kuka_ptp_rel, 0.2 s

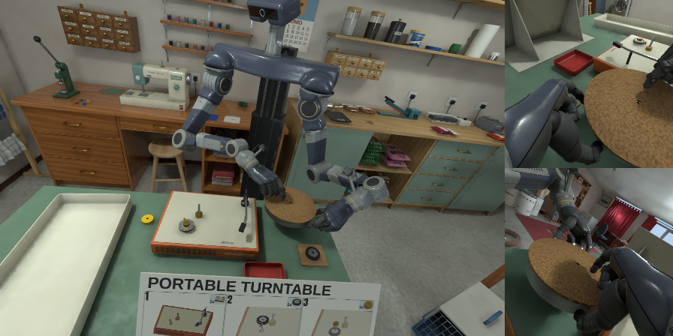R joints 21 32 -86 105 22 -37 18, 355 189 88, 14 50 -86, 42 75 50, 43, tips 13 6 120, 15 86 120, 6 43 74, -10 40 66, -22 38 59. L joints 82 25 -38 91 72 -105 -21, 377 334 69, -12 -63 -77, -98 21 -2, 44, tips 11 -7 119, 15 -88 120, 6 -44 75, -10 -40 66, -22 -39 60. Torso joints 571. Base. Camera 1001 256 634, -80 -21 -56, -35 93 14

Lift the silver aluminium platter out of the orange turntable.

R: PTP_REL {A1 -0.91, A2 -2.81, A3 -1.44, A4 -4.45, A5 -1.82, A6 4.71, A7 -1.12}
R: GRIP(28.5)
R: SET_thumb({thumb_x -0.4, thumb_y 1.7, thumb_z -0.5})
L: PTP_REL {A1 2.41, A2 -2.23, A3 0.38, A4 -3.52, A5 -2.51, A6 0.20, A7 -6.29}
L: GRIP(29.0)
L: SET_index({index_x -0.1, index_y 1.1, index_z -0.1})
